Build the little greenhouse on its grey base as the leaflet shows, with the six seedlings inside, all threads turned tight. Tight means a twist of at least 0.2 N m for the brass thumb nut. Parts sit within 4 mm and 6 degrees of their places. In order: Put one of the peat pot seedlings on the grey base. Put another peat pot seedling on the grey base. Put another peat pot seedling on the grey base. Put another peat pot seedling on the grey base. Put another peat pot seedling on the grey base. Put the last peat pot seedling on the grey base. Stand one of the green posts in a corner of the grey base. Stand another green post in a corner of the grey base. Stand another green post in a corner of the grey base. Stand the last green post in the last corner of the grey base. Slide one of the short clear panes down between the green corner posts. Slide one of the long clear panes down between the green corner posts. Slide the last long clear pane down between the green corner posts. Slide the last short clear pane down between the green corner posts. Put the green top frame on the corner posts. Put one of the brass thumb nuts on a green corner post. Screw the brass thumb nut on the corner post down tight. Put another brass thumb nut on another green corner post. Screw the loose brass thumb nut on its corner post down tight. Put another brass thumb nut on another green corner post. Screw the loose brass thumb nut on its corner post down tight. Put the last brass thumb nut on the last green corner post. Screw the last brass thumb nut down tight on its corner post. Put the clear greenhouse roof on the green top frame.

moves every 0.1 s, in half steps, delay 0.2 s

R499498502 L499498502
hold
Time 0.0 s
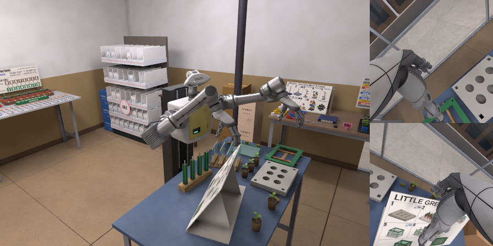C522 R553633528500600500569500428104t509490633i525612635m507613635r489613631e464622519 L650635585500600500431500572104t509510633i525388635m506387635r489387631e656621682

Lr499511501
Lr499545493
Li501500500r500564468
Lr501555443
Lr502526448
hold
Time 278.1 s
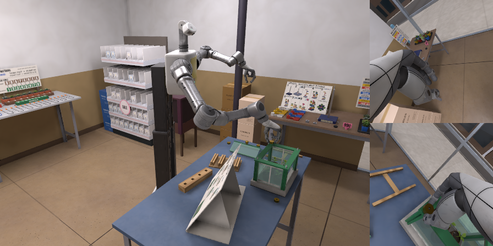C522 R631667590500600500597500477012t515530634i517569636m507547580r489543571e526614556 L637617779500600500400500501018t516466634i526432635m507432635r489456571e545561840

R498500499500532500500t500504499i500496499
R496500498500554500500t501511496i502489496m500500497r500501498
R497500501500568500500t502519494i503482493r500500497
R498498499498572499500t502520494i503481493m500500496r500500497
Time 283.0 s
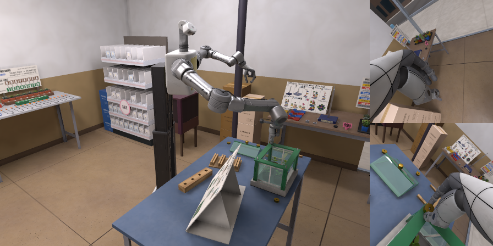C522 R631668591499600500543501590008t516533634i517567635m507547574r489544565e540590551 L637617779500600500400500501018t516466634i526432635m507432635r489456571e545560840

R497498501499536497500t504534486m500500497r500501498
Rt504534486m500500497r500501498
R497498501501502498500t504534485m500501498r500501499
Rt504534485m500501498r500501499
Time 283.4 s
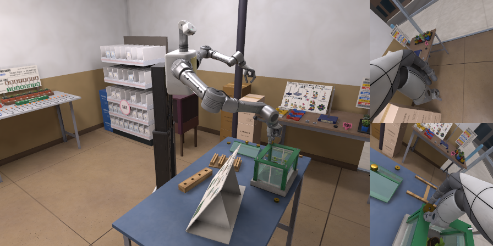C522 R631668591499600500571501571008t516533634i517567635m507548570r489545561e535589548 L637617779500600500400500501018t516466634i526432635m507432635r489456571e545561840

Rt504534485
R496498500500502500500t504534485
R496498500500514500500t504534485
R498498499500528500500t505534486
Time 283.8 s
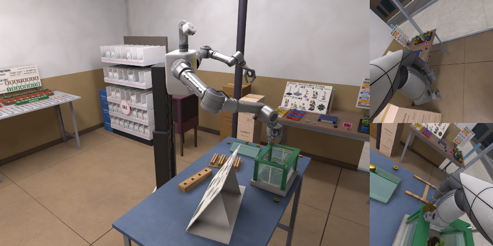C522 R631668591500600500571500571008t516533634i517567635m507548568r489546560e535589548 L637617779500600500400500501018t516466634i526432635m507432635r489456571e545561840

R497498501498544499500t505534486
R495500502498560499500t505534486
R495500502500576500500t505534485
R497498501501586498500t505534485
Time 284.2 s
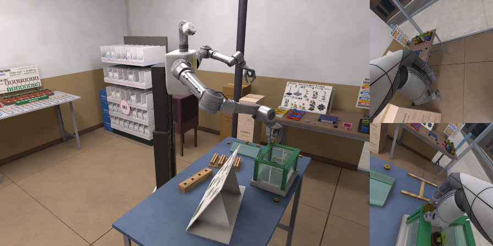C522 R631668591499600500589501545008t516534634i517567635m507548567r489546560e530593547 L637617779500600500400500501018t516466634i526432635m507432635r489456571e545561840

R498498499499584497500t505534485
R499498502498578499500t505534486
R499498502498566499500t505534486
R497498501498556499500t505534485
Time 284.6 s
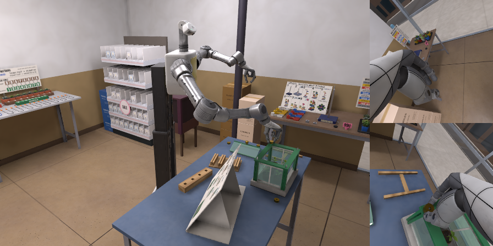C522 R631668591499600501599501486008t516533634i518567635m507548567r489546560e527609553 L637617779500600500400500501018t516466634i526432635m507432635r489456571e545561840

R496498503498550499500t505534485
R496498503497546501500t505534485e527526530
R497498501497530501500t505534485
Rt505534485
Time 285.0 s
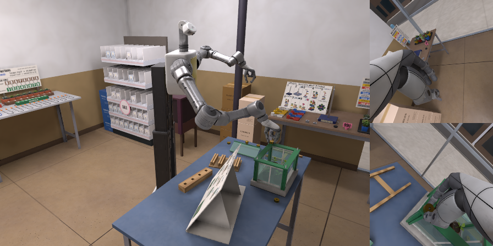C522 R631668591500600501589500454008t516533634i518567635m507548567r489546560e530617559 L637617779500600500400500501018t516466634i526432635m507432635r489456571e545561840

Rt505534485
Rt505534485
R497498501500502500500t505534485
R497498501500510500500t505534485
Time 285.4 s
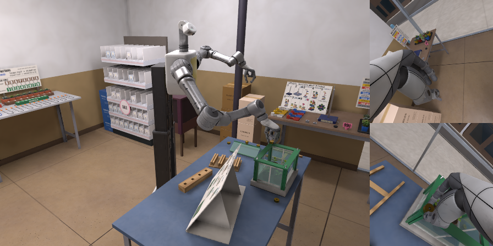C522 R631668591500600500584500447008t516533634i518567635m507548567r489546560e531617560 L637617779500600500400500501018t516466634i526432635m507432635r489456571e545561840

R497498501500520500500t506534485
R497498501500524500500t506534485
R497498501500522500500t506534485
R497498501500514500500
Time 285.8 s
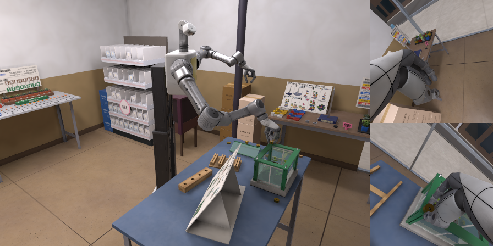C522 R631668591500600500578500438008t516533634i518567635m507548567r489546560e532619562 L637617779500600500400500501018t516466634i526432635m507432635r489456571e545561840

hold
R497498501
hold
Rt505527490i503475490
Rt502509498i501491498
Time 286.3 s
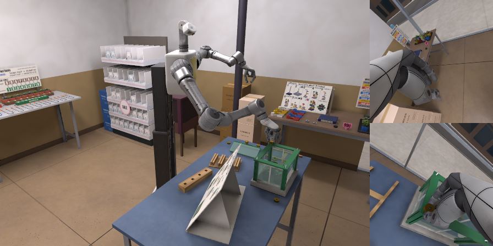C522 R631668591500600500575500434009t516533634i519567636m507548567r489546560e533620564 L637617779500600500400500501018t516466634i526432635m507432635r489456571e545561840

Rt500499500i500501500
hold
Rt500499500
Ri500500499
Rt500497500i500502500
Rt499493500i499506500m500499504r500499503
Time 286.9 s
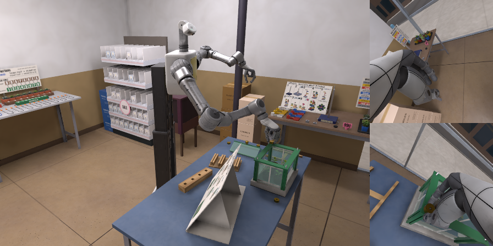C522 R631668591500600500575500433012t515531634i518570636m507548567r489546560e534620564 L637617779500600500400500501018t516466634i526432635m507432635r489456571e545561840

Rt499493500i498509500m500499506r500498506
Ri498506500m500500508r500497507
Rt500499500i499502500m500500507r500498507
R498498499i500499500m500500506r500499505
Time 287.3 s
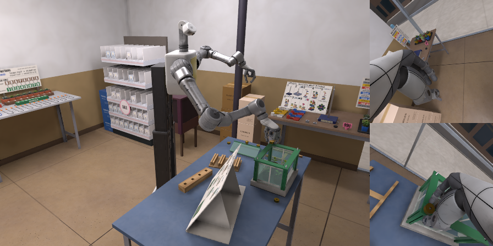C522 R631668591500600500574500433022t514524634i516578636m507548574r489544566e534620564 L637617779500600500400500501018t516466634i526432635m507432635r489456571e545561840

Rm500500502
Ri500499500m500500502r500500502
Rm500500502
hold
R498494499
R498474499
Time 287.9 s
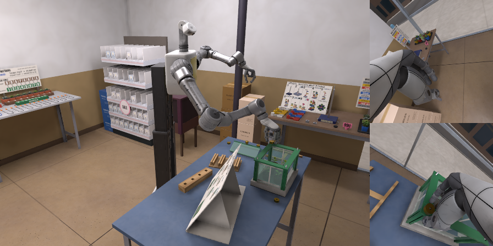C522 R631668591500600500574500433021t514525634i517577636m507547579r489543571e534620564 L637617779500600500400500501018t516466634i526432635m507432635r489456571e545561840

R496452500
R490448511500492500500
R482456527500482500500e499478484
R469474547500470500500
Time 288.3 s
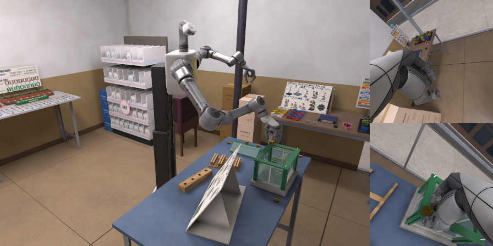C522 R631661592500600500575500434021t514525634i517577636m507547580r489543571e534618562 L637617779500600500400500501018t516466634i526432635m507432635r489456571e545561840

R456492567502458501500
R446508582502450501500
R442518589502446501500
R442526594502442501500e479504493
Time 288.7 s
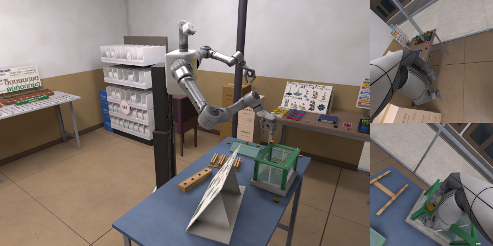C522 R622657606500600500591500459021t514525634i517577636m507547580r489543571e530616559 L637617779500600500400500501018t516466634i526432635m507432635r489456571e545561840

R442530594502442501500e485504494
R441532591502442501500e488508501
R442534594502442501500e493512505
R441536596502442501500e500510509
